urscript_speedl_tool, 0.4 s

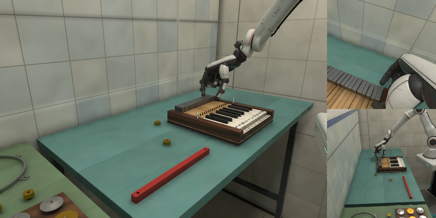R 214 272 1033, -25 93 -26, -72 0 69, 31, tips 21 31 176, 21 104 178, 9 62 105, -14 57 94, -30 55 84. Base. Camera 350, 0 31 95, 100 1 0

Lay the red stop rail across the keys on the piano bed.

speedl(in_tool([0.136, -0.055, -0.026, 0.18, 0.01, 0.05]), a=5)
rq_move(211)
set_thumb([0.000, 0.005, -0.001])
set_index([0.000, -0.009, -0.001])
set_middle([0.000, 0.000, 0.000])
set_ring([0.000, 0.000, -0.004])
set_little([-0.001, 0.001, -0.003])
set_base([0.000, 0.000, 0.000])
